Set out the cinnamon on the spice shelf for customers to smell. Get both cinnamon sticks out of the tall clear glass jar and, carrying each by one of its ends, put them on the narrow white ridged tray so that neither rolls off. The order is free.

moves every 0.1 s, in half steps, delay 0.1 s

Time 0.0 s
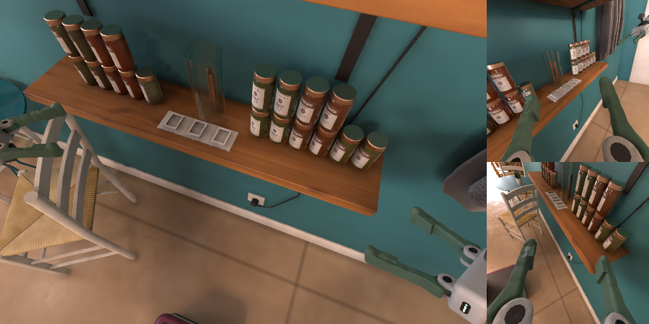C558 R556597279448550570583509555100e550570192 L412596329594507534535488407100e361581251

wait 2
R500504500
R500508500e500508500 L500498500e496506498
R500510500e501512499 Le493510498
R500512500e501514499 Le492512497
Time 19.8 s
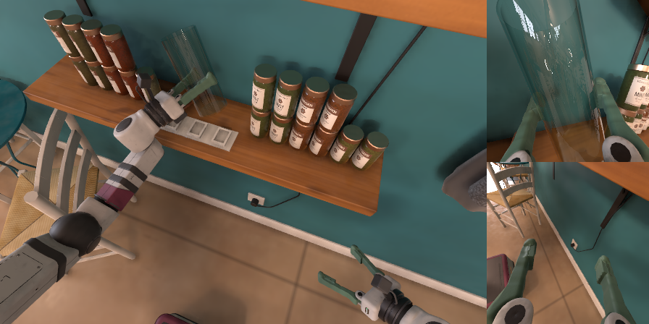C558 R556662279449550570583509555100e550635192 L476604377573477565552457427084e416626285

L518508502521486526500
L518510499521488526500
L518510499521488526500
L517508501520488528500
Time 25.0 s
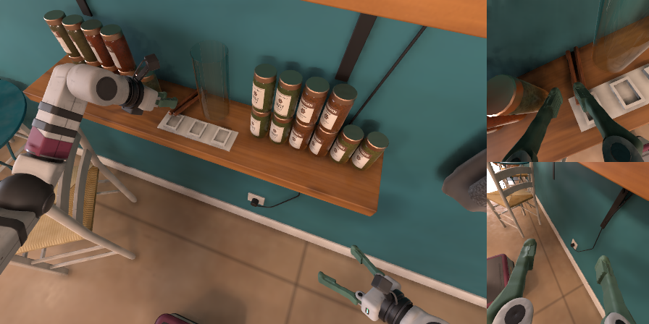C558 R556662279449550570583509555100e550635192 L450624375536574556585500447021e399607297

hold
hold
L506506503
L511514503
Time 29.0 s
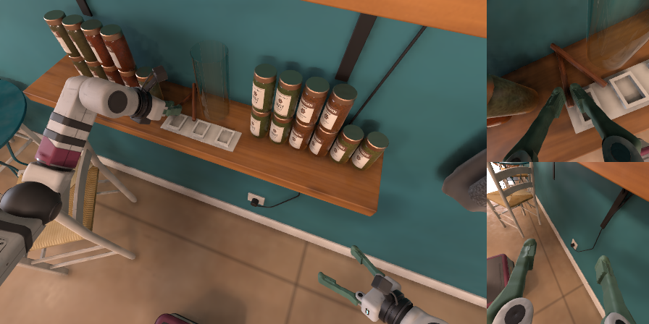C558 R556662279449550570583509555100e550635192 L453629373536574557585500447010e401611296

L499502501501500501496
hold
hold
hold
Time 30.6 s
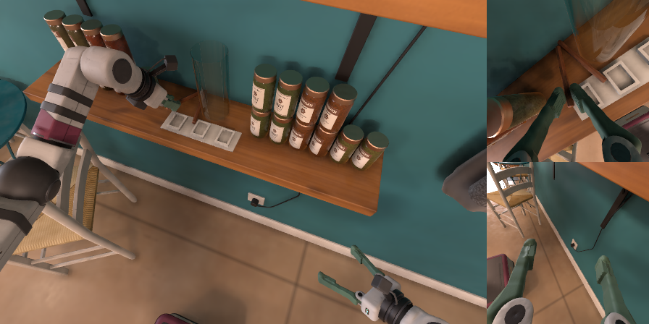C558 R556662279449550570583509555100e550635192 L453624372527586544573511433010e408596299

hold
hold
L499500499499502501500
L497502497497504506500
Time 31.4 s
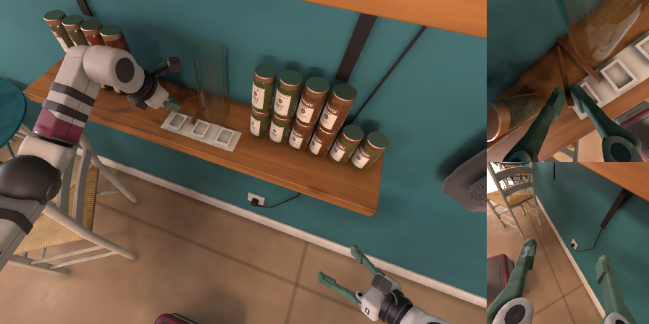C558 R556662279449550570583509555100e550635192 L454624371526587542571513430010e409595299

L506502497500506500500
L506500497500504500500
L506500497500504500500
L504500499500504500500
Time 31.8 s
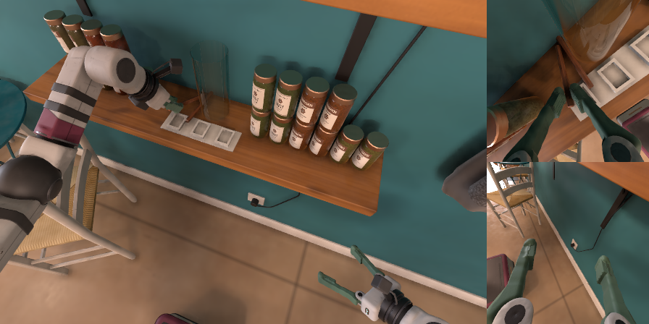C558 R556662279449550570583509555100e550635192 L455624371527587541568513428010e409595299

L503500500500504500500
hold
hold
L486494491503496492500
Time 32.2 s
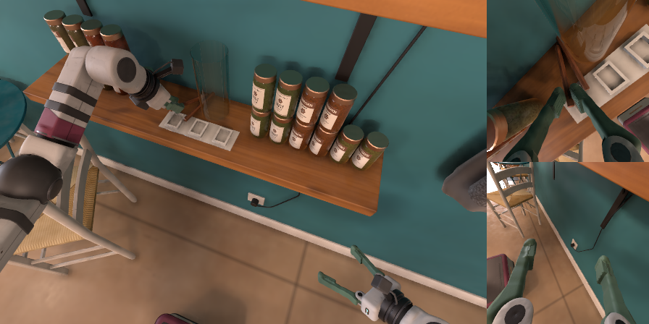C558 R556662279449550570583509555100e550635192 L455624371528587541566513426010e410595299

L474490480506494483500
L470496467511496479500
L472502455517498477500
L474502442517506477500
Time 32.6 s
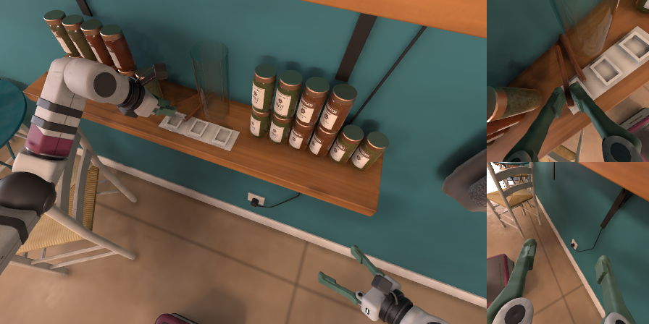C558 R556662279448550570583509555100e550635192 L451623365537580548570510429010e401606298

L477498437514518482500
L487492447510528488500
L497488464507532493500
L507488480506534497500
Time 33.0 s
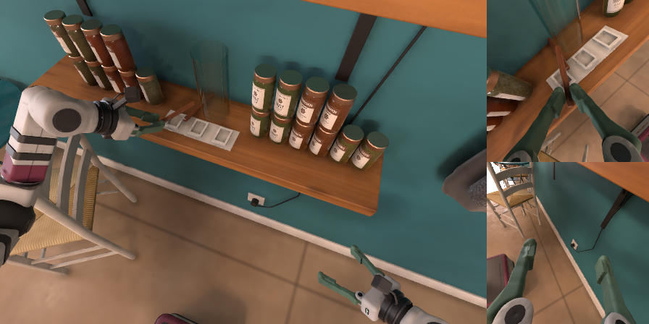C558 R556662279448550570583509555100e550635192 L447622353553569549560510421010e385618291

L515492489506534500500
L520494495507534502500
L523494501507534502500
L527496505507532502500
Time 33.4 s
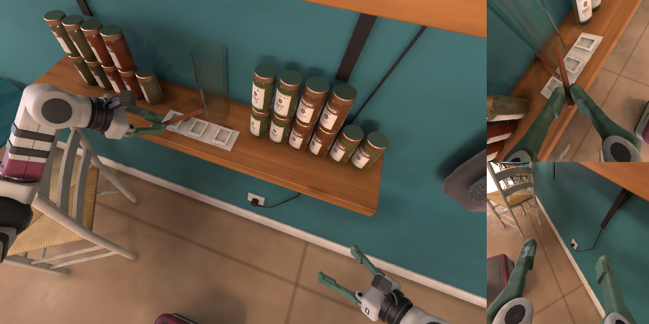C558 R556662279449550570583509555100e550635192 L450620351564567537537514408010e384617292

L528500510507532502500
L531502513506532503500
L533504516507532505500
L533508516505532506500
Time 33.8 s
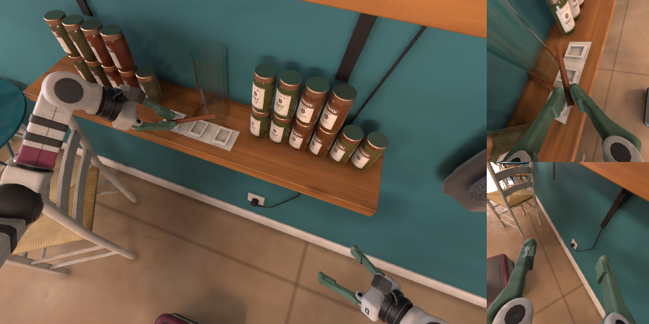C558 R556662279449550570583509555100e550635192 L457620354570567522513519403010e391612295

L531514513501530507500
L525522507498526507500
L515528502497518508500
L506518497497510506500
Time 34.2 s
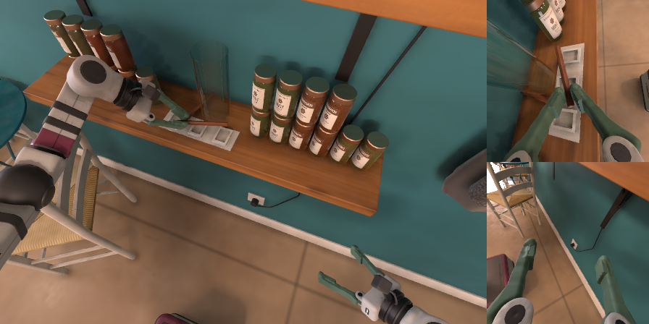C558 R556662279449550570583509555100e550635192 L463624356571571506490518402010e402602299

hold
L497500500
hold
L500502500
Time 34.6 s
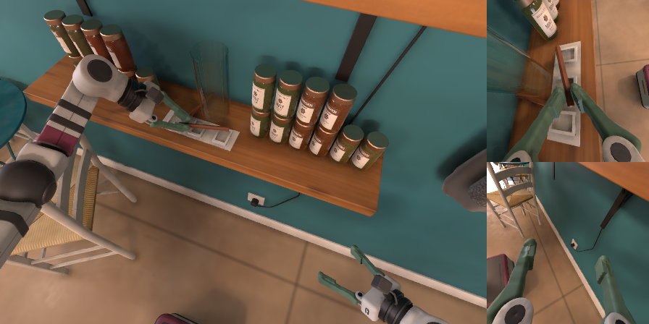C558 R556662279449550570583509555100e550635192 L463626356569572504487517402010e405599299

L504506499500498500500
L506510497499496499500
L503510497
L501508499
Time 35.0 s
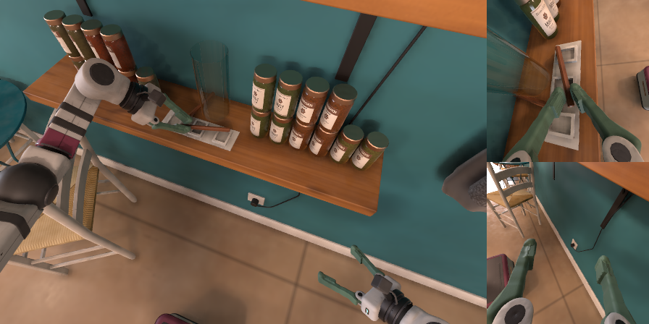C558 R556662279448550570583509555100e550635192 L464627355570572505489517402010e404600299

L501508499
hold
L500502500
L500502500499500501510
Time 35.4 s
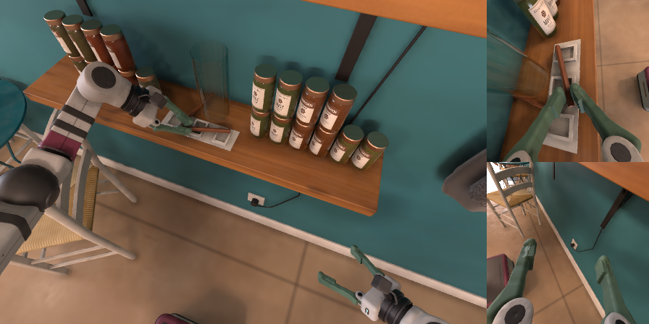C558 R556662279448550570583509555100e550635192 L464629355570571505489517402010e404602299

L499502499499500501509
L499500499
hold
hold
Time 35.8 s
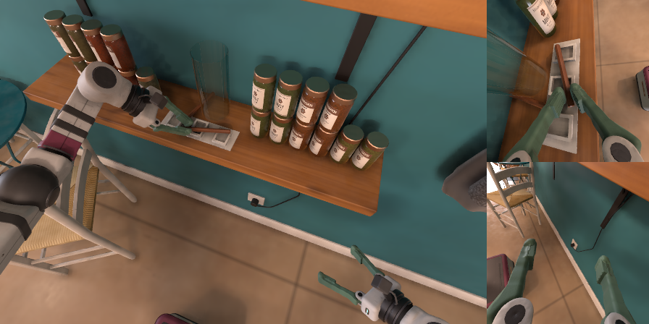C558 R556662279449550570583509555100e550635192 L464629355569572504489516402011e405601299

hold
hold
hold
L500484497500502500500
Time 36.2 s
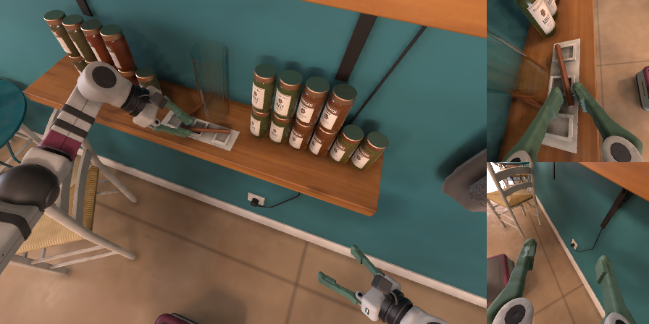C558 R556662279449550570583509555100e550635192 L464629355569572504489516402019e405601299

L499468496
L500466506500490503500
L504474516498476504500
L503480521497470506500
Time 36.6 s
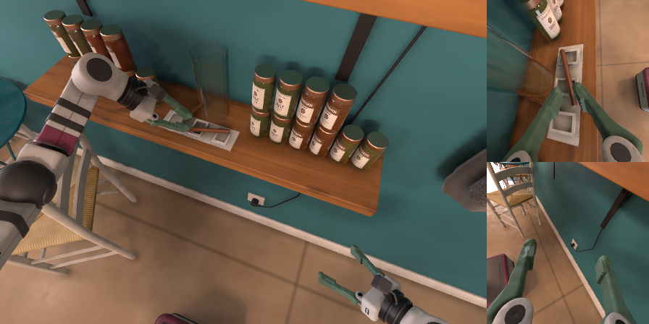C558 R556662279449550570583509555100e550635192 L464623356568573507494516401019e404599299

L503484524494468505500
L503484524496466504500
L500486521496466504500
L499490520496466501500
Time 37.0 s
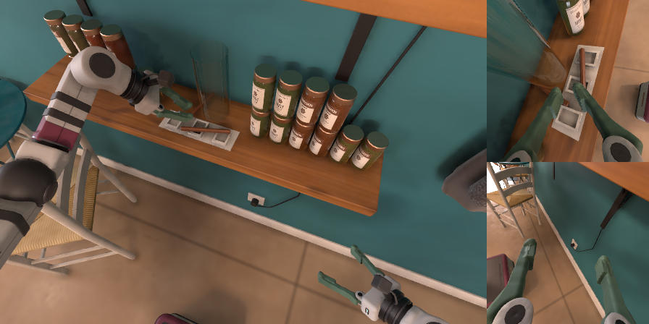C558 R556662279449550570583509555100e550635192 L465620361562576521518512402019e405598299

L501492518497466500500
L499496517497466500500
L499498517497464500500
L498504515497466497500
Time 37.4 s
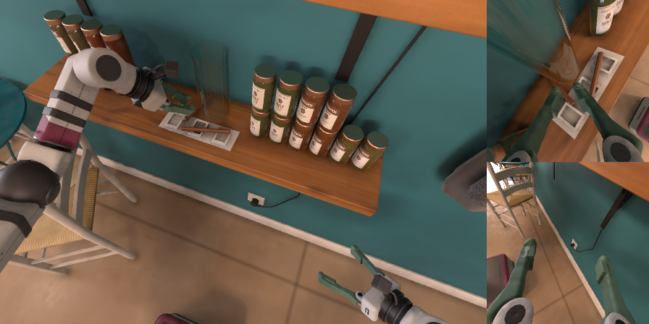C558 R556662279449550570583509555100e550635192 L465618365554577534543510410019e406599299

L499508514497466494500
L498510513497466494500
L498512513499466493500
L497518511499466493500
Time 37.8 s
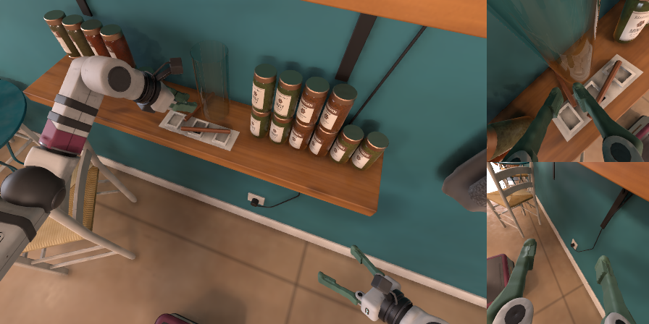C558 R556662279449550570583509555100e550635192 L464620368546576546565506425019e407602298

L498520510500466492500
L500520508502468490500
L500520506503470492500
L500514503502482496500
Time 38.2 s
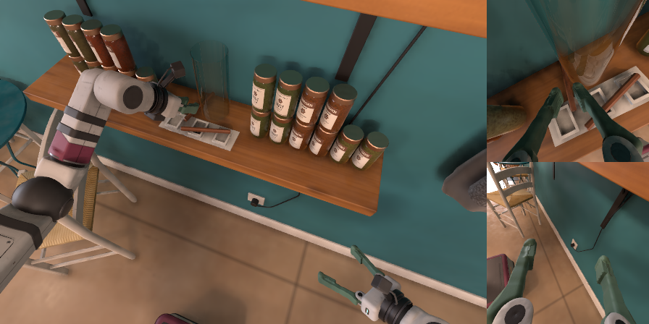C558 R556662279449550570583509555100e550635192 L464624371538573557582501443019e408608296

L500504500500494497500
hold
hold
L499512501499500501500
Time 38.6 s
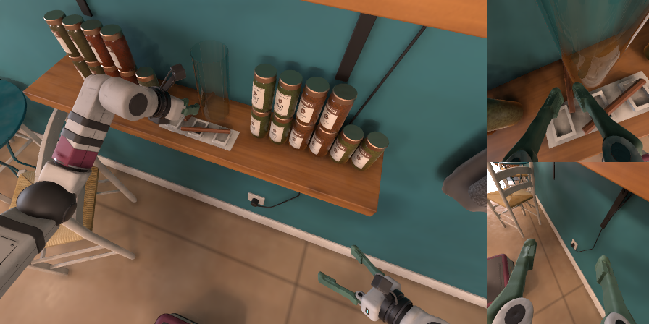C558 R556662279449550570583509555100e550635192 L464626371536572560586500448019e409610295

L499522501497500503500
L499520501
L497514500
L499512499
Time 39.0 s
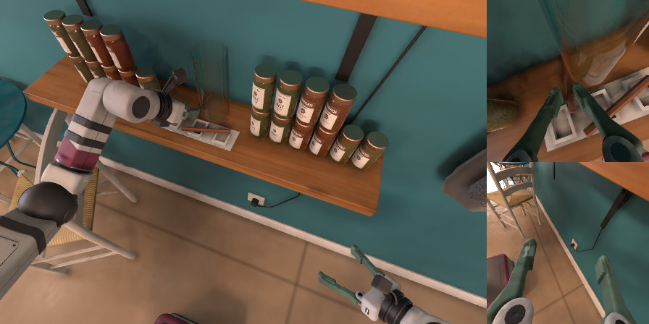C558 R556662279449550570583509555100e550635192 L464629371535573559586500448019e409611295

L501510499
hold
L500502500
L500502500500500500488
hold
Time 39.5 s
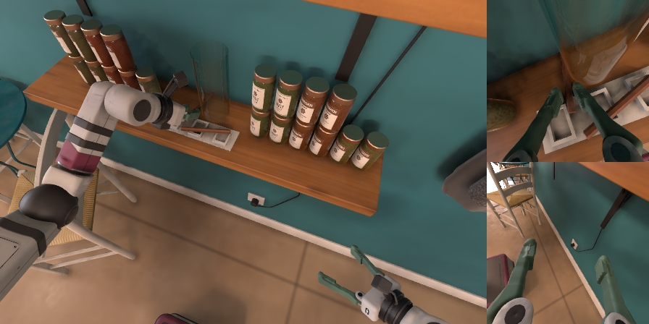C558 R556662279449550570583509555100e550635192 L464631371536573559586500448019e409612295

hold
hold
hold
hold
hold
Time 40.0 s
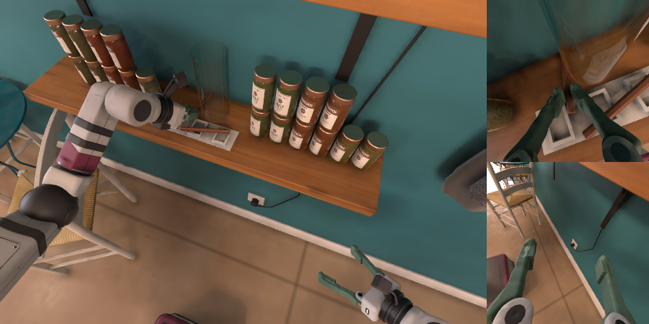C558 R556662279449550570583509555100e550635192 L464631371536573559586500448011e409612295

hold
hold
hold
L496488498
L492478494501498501500
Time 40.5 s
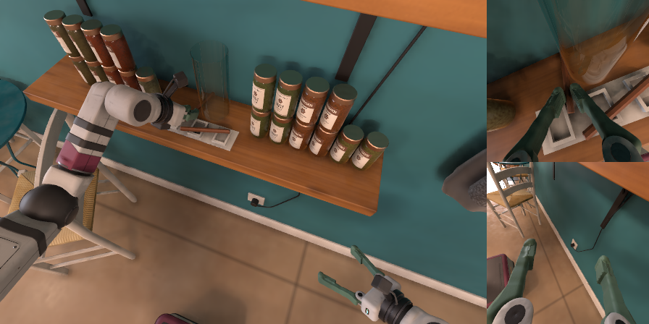C558 R556662279449550570583509555100e550635192 L464631371536573559586500448010e409612295

L484472485504498502500
L473472473507500502500
L459474458508506503500
L450476448510516505500
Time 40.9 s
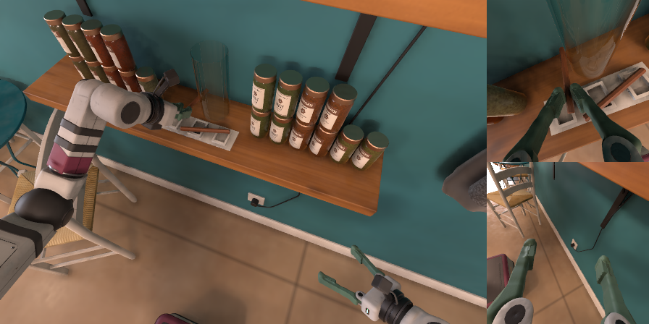C558 R556662279448550570583509555100e550635192 L459625366535570562586503448010e405614294

L454482455510526505500
L465488464507530505500
L476492473506532503500
L485492481506534503500
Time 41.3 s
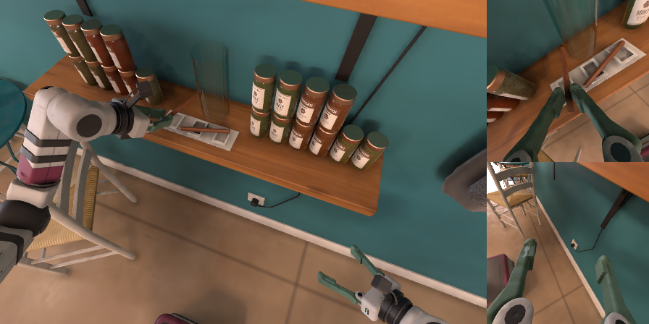C558 R556662279448550570583509555100e550635192 L450621357544567559574510434010e392619292

L489490485504534502500
L491492490504534502500
L492496494506534503500
L494498500506532503500
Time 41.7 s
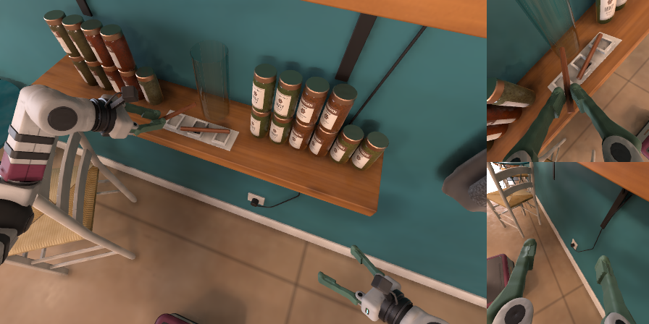C558 R556662279448550570583509555100e550635192 L448620354557566549554514417010e384618291

L500500503504532502500
L503500506507532502500
L504500510507532502500
L504500513506532503500
